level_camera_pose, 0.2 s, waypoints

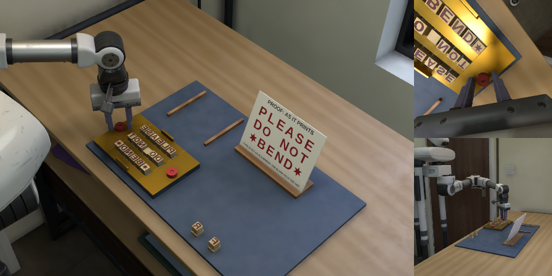R -212 992 1011, 0 100 0, -99 0 -17, 35. Base. Camera 1036, 0 72 70, 100 0 0
R447748503500600500401500483035 B500500500

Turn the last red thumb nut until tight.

R447748503500600500425500434035
